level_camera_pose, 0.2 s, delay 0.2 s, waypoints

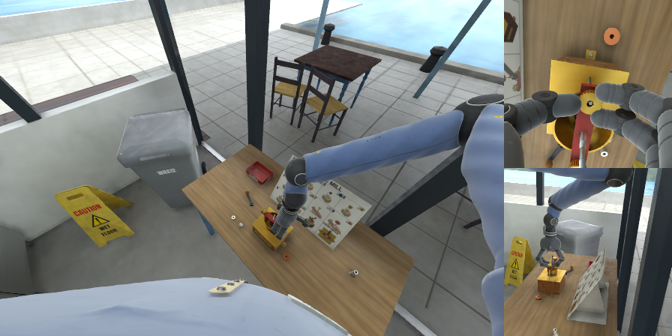R 138 788 311, -1 100 0, -64 -1 -77, 11, tips 0 -19 158, 15 17 160, -15 14 159. Camera 958, 0 77 64, 100 0 0
R534697328499600500436499423011t500500500i500500500m500500500

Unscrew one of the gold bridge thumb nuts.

R534697328499600500511500401000t500506497i500492497m500495498
